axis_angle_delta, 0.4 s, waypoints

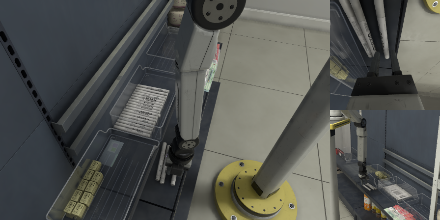R 379 -98 34, 11 -4 -99, -78 62 -11, 24. Camera 574 198 719, -31 -58 -75, -89 46 1

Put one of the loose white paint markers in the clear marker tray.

position: 0.0 0.0 -1.7
